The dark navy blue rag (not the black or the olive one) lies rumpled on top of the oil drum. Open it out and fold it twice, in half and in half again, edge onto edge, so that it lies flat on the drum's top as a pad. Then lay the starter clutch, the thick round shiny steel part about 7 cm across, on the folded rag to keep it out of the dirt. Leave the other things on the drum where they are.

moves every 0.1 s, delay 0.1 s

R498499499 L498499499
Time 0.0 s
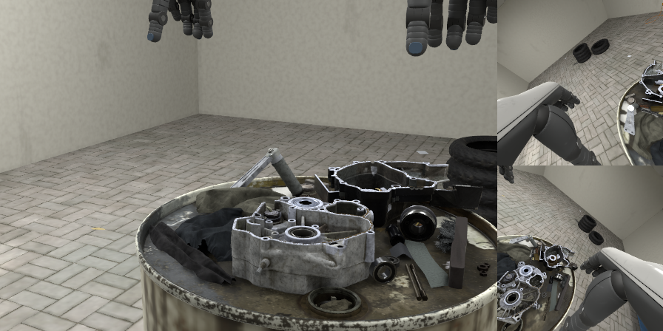C515 R556509424500600499546501589136t521485675i530648677m506649678r482650673l460647646e546431285 L469509520500600501454500411136t521515675i530351677m506351678r482350673l460353646e349486505

Rt500503501i500497501m500496500r500496500l500497501 L498500498500501500500t500497501i500503501m500504500r500504500l500503501
Rt500507501i500493501m500493500r500493500l500495503 L499502496500504500500t500493501i500507501m500507500r500507500l500505503
Rt500510501i500490501m500490500r500490500l500493504 L500505493500508500500t500490501i500510501m500510500r500510500l500507504
Rt500510500i500490500m500490500r500490500 L500508490500512499500t500490500i500510500m500510500r500510500
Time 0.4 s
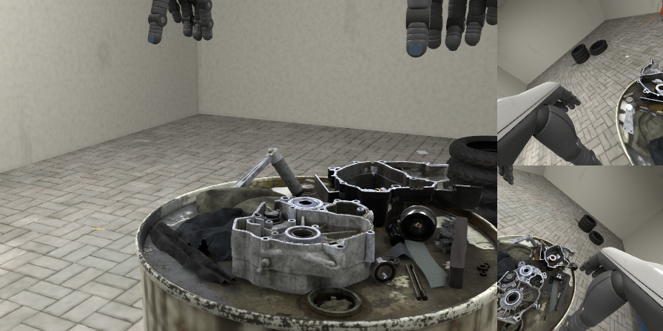C515 R556509424500600499546501589128t521492677i530640678m506642678r482642673l460642649e546431285 L470510518499600501449500414128t522508677i530360678m506358678r482358673l460358649e348487505

Rt500510500i500491500m500490500r500490500l501494503 L499511487500514499500t500490500i500509500m500511500r500510500l500506503
Rt500510500i500491500m500490500r500490500l501494503 L499512486500515500500t500490500i500509500m500511500r500510500l500506503
Rt500510500i500490500m500489500r500490500l500492503 L500512486500516500500t500490500i500510500m500511500r500510500l501508503
Rt500511500i500490500m500489500r500490500l500492503 L501512485499516499500t500489500i500510500m500510500r500511500l501508503
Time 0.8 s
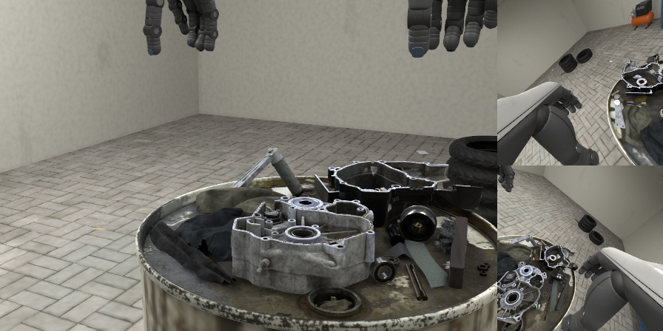C515 R556509424500600499546501589105t521503677i530629678m506630678r482630673l461635652e546431285 L470515514499600501433500425104t522497677i530371678m506371678r482370673l460365652e345490505

Rt500511500i500490500m500489500r500489500l500493502 L501513486499516499500t500489500i500510500m500510500r500511500l500507502
Rt500511500i500490500m500490500r500489500l500492501 L501513486499516499500t500489500i500510500m500510500r500511500l500508501
Rt500510500i500489500m500490500r500489500l500491501 L500512486499516499500t500490500i500511500m500511500r500510500l500509501e493508499
Rt500510500i500489500m500489500r500490500l500491500 L500512485499516499500t500490500i500511500m500511500r500510500l500510500
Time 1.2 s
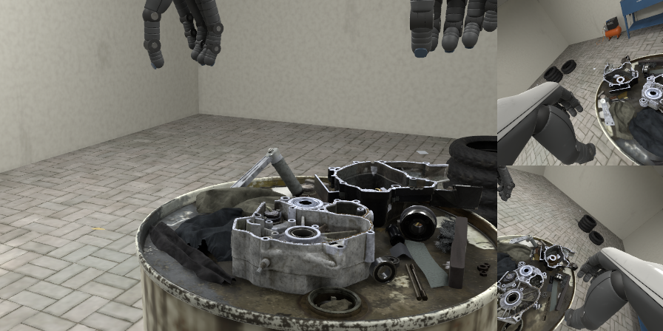C515 R556509424500600499546501589074t521519677i530614678m506614678r482614673l461622655e546431285 L471521507500600501416500446074t522481677i530386678m506386678r482386673l461378655e340495505

Rt500509500i500489500m500489500r500490500l500491500 L500512486500516499500t500491500i500511500m500511500r500510500l500510500
Rt500509500i500489500m500489500r500490500l500490500 L500513486500516499500t500491500i500510500m500510500r500511500l500510500
Rt500509500i500494500m500495500r500495500l500490500 L500513486499516500500t500491500i500506500m500505500r500505500l500510500
R499498499t500502500i500496500m500496500r500495500l500495500 L501512486499516500500t500498500i500505500m500504500r500505500l500505500
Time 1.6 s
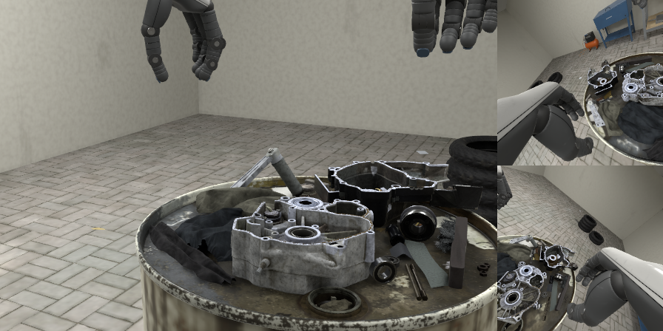C515 R556509424500600499546501589049t521530677i530600678m506601678r482602673l461608655e546431285 L472527501500600501406500467049t522470677i530399678m506399678r482398673l461392655e338499504

Rt500503500l500495500 L501512486499516499500t500497500l500505500
Ri500497500l500496500 L501513485499516499500i500503500m500501500l500504500
Rt501512498i500493498m500497499 L500513485500516499500t500488498i500506499m500503499
Rt500502500i500500499m500499500 L500512485500516500500t500498500i500499500m500501500
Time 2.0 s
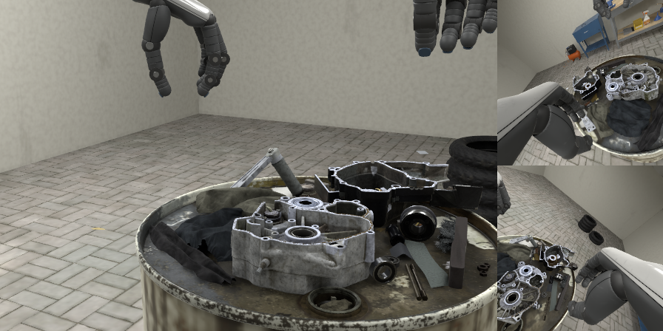C515 R556509424500600499546501589044t521533677i530598678m506599678r482599673l461603655e546431285 L473532496500600500401500487044t522467677i530402678m506401678r482401673l461397655e337502503

Ri500502500 L501513486499516500500i500498500
Ri500504501 L501514486499516500500
L501516487499516499500
L502518487500516499500
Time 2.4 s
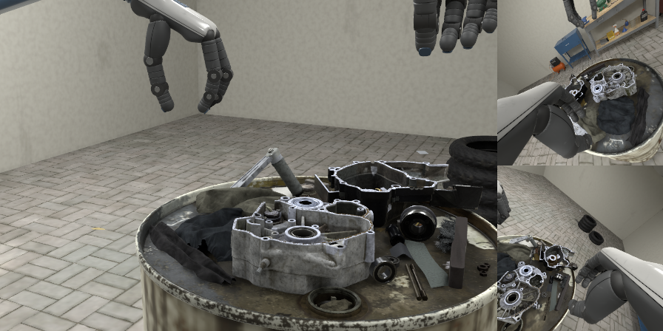C515 R556509424500600499546501589042t521535677i530598678m506598678r482599673l461603655e546431285 L474539490500600500401500514042t522465677i530402678m506402678r482401673l461398655e339507502

L503522488500516500500
L503524488500516500500e512510496
L504524488499516500500
L504524489499516500500
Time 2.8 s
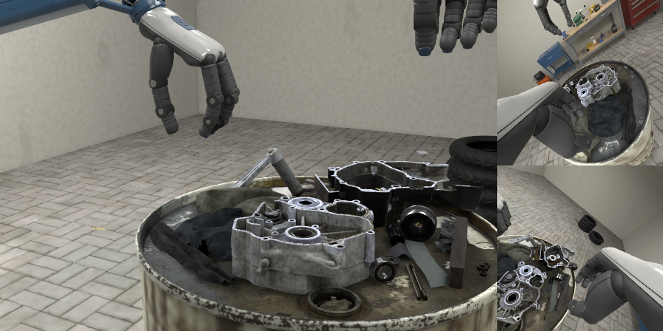C515 R556509424500600499546501589042t521535677i530599678m506598678r482599673l461603655e546431285 L476548485500600501406500535042t522465677i530402678m506402678r482401673l461398655e342510501

L504525489500516500500
L503524489500516500500
L503524489500515500500
L504522489500514499500
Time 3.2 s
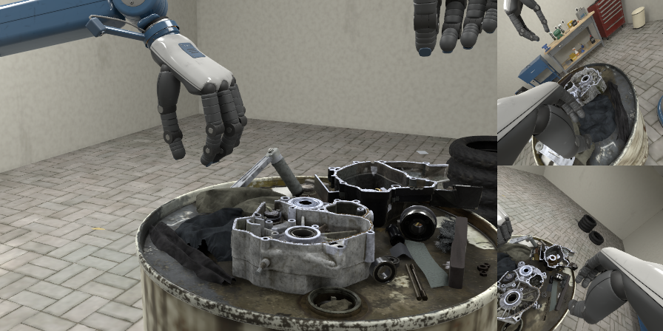C515 R556509424500600499546501589042t521535677i530599678m506598678r482599673l461603655e546431285 L478558481500600500417500556042t522465677i530402678m506402678r482401673l461398655e347515498

L503518491500512499500
L501512494500509500500
L499507496
L499502498500501500500
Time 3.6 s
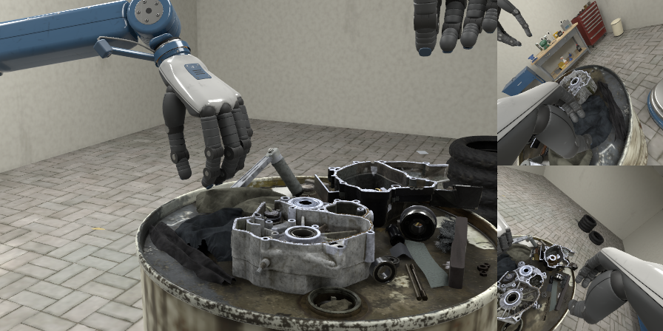C515 R556509424500600499546501589042t521535677i530599678m506598678r482599673l461603655e546431285 L480566478500600500427500568042t522465677i530402678m506402678r482401673l461398655e352520496

L499499499
hold
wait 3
R497498498 L498498499
hold
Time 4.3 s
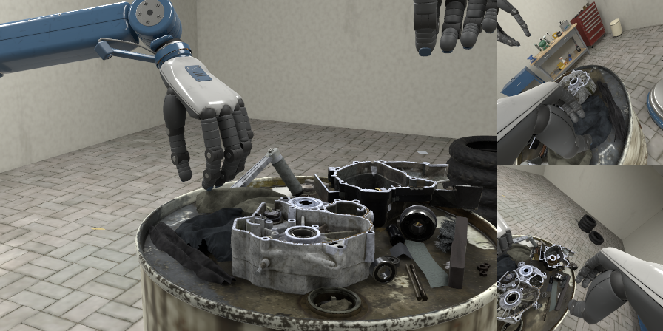C515 R556509424500600499546501589042t521535677i530599678m506598678r482599673l461603655e546431285 L480566478500600500427500568042t522465677i530402678m506402678r482401673l461398655e353520496

hold
R498498499 L498498500
hold
L498499500
L500503499500501500500
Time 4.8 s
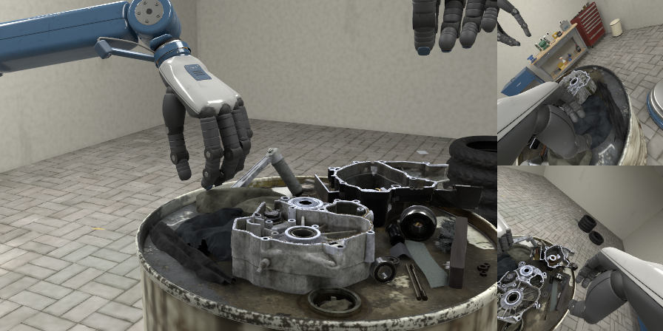C515 R556508423500600499546501589042t521535677i530599678m506598678r482599673l461603655e546430285 L479566478500600500427500568042t522465677i530402678m506402678r482401673l461398655e352520496

L501508498
L503516497
L505522497e508508495
L505524497500501500500e509508495
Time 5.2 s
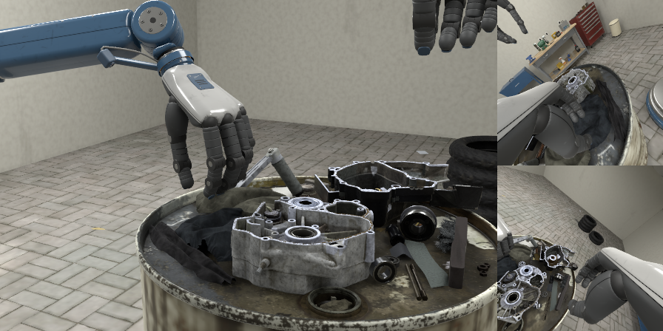C515 R556508423500600499546501589042t521535677i530599678m506598678r482599673l461603655e546430285 L481571477500600500428500569042t522465677i530402678m506402678r482401673l461398655e353521495

L503523498
L501520499
L500516498
L499511499
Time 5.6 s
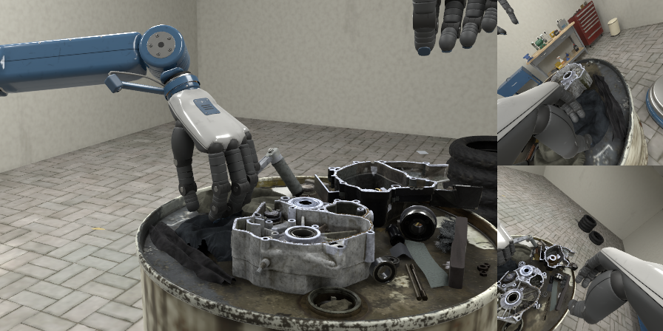C515 R556508423500600499546501589042t521535677i530599678m506598678r482599673l461603655e545431285 L483580477499600500428500570042t522465677i530402678m506402678r482401673l461398655e356525493

L498507499
hold
L499500499
hold
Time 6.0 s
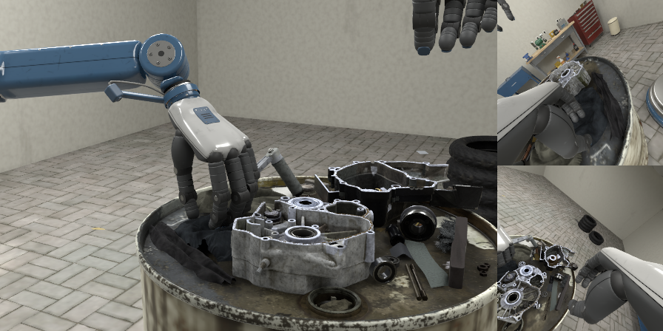C515 R556508423500600499546501589042t521535677i530599678m506598678r482599673l461603655e545431285 L483583476500600500428500570042t522465677i530402678m506402678r482401673l461398655e355527492

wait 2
L498500500
L498502500
L499504500
L499504499
L499504499
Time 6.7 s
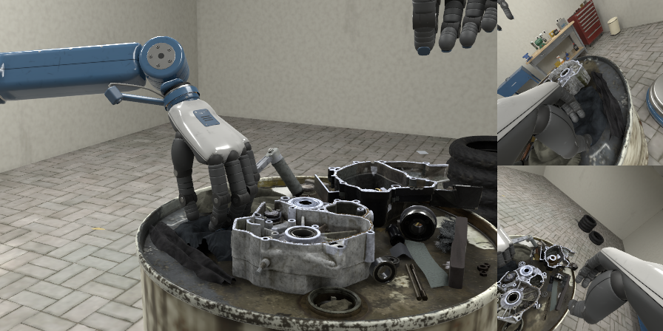C515 R556508423500600499546501589042t521535677i530599678m506598678r482599673l461603655e545431285 L483585477500600500428500570042t522465677i530402678m506402678r482401673l461398655e356527492

L499499500
hold
Li500499500
L498499499
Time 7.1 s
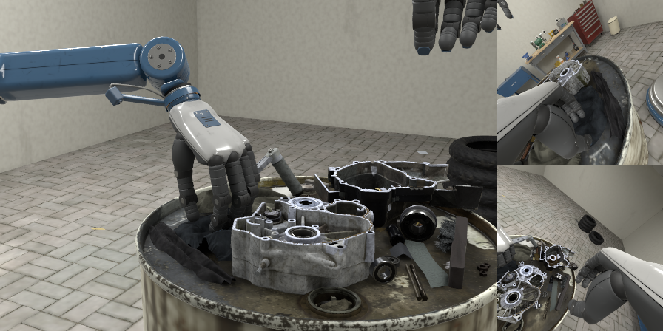C515 R556508423500600499546501589042t521535677i530599678m506598678r482599673l461603655e546431285 L483585477500600500428500570042t522466677i530402678m506402678r482401673l461398655e356527492

Lt499500500
hold
hold
Lt500497500i500503500m500503500r500503500l500503500
